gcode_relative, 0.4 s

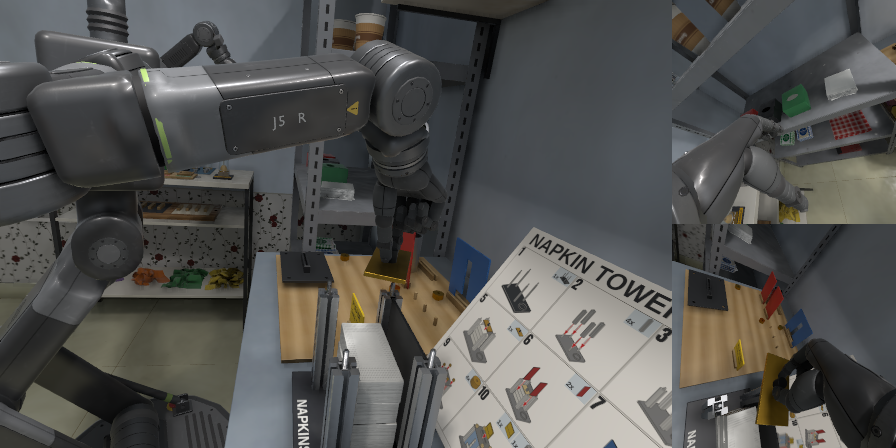R 326 -501 230, 0 0 -100, 86 51 0, 4, tips 15 33 124, 16 59 126, 6 45 63, -10 43 56, -22 41 51. L 338 425 400, 0 0 -100, -100 0 0, 96, tips 15 12 123, 21 -106 124, 4 -106 125, -13 -107 122, -28 -104 102. Base. Camera 39 -859 399, 46 83 -30, 88 -46 9

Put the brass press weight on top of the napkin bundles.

T1 G91 G1 X-47.1 Y-42.4 Z-2.2 A-0.1 B0.1 C15.8 S0.0
T2 G91 G1 X-0.4 Y-0.2 Z0.2
